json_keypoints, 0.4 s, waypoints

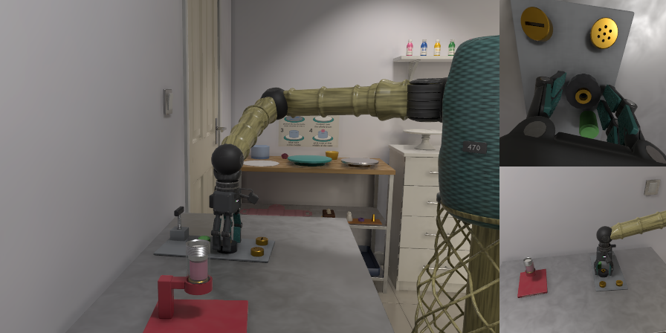R 669 -433 36, 0 -1 -100, 82 57 0, 67. Camera 1332 584 448, -58 -80 -16, -81 59 1
{"arm": {"points": [668.5, -432.5, 156.0, 632.9, -457.9, 36.1, 704.3, -408.7, 35.8]}}

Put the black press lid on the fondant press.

{"arm": {"points": [668.3, -432.2, 152.4, 632.9, -457.6, 32.5, 704.2, -408.4, 32.3]}}
